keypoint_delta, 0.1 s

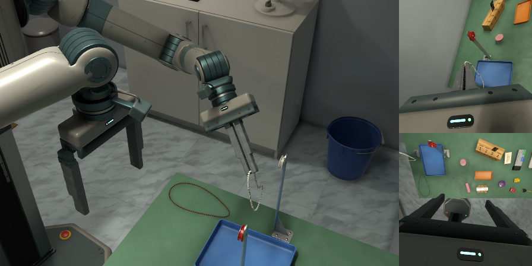R -163 608 584, 0 100 0, -59 0 -81, 128. L 117 764 778, 34 63 -69, -86 51 3, 3. Camera 1083, 0 64 77, 100 0 0

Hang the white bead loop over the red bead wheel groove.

R499500499501500501501501501 L474486430498526528490531523
